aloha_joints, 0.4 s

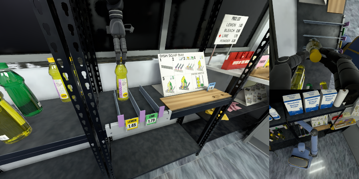R joints 153 -7 -117 82 -69 68 -38, 617 226 255, -3 -2 -100, -84 -54 4, 28, tips 0 -26 176, 15 25 178, -15 23 177. Torso joints 266. Base. Head 14 29. Camera 142 22 349, 85 22 -48, 25 -97 0
[2.666, -0.118, -2.048, 1.423, -1.196, 1.185, -0.664, 0.18, 0.000, -0.026, 0.176, 0.015, 0.025, 0.178, -0.015, 0.023, 0.177, 0.266, 0.000, 0.000, 0.000, 0.249, 0.499]

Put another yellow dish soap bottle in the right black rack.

[2.666, -0.118, -2.048, 1.423, -1.196, 1.186, -0.664, 0.33, 0.000, -0.036, 0.176, 0.015, 0.036, 0.178, -0.015, 0.036, 0.178, 0.266, 0.000, 0.000, 0.000, 0.249, 0.499]
